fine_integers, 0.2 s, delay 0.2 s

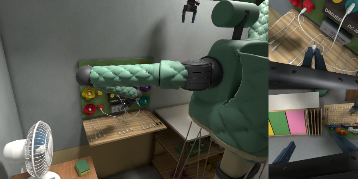R 660 -338 883, 0 0 -100, 0 100 0, 110. L 731 221 186, 59 19 -78, 29 -96 0, 10. Base. Camera -402 910 906, 76 -53 -38, -56 -83 5
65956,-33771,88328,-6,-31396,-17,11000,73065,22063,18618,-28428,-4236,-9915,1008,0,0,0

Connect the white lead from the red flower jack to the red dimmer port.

65952,-33778,88317,-9,-31395,-33,11000,78399,16165,24061,-29906,1182,-10394,42,1,0,1
